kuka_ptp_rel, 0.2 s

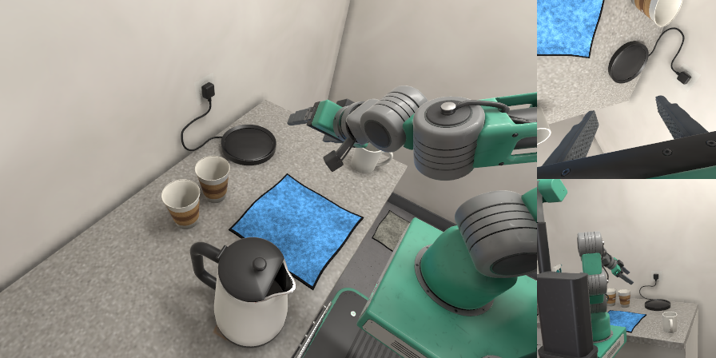R joints -34 -42 33 121 52 28 -122, 462 -22 269, 66 -39 -64, 74 51 44, 84. Torso joints 538. Camera 233 492 702, 36 -57 -74, -81 -59 5

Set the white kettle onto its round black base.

PTP_REL {A1 3.45, A2 1.83, A3 -0.41, A4 -3.50, A5 -8.86, A6 5.47, A7 3.82}
GRIP(79.9)
